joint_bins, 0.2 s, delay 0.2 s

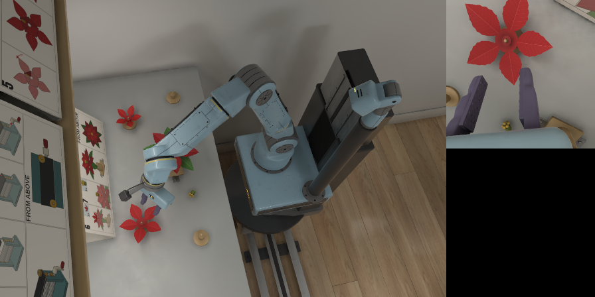R joints -1 18 23 97 -12 49 149, 568 197 104, 33 26 -91, 62 -79 0, 41. Torso joints 346. Camera 517 626 1337, -16 -41 -90, -97 22 8

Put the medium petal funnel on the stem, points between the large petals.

126 131 126 134 130 117 132 146 128
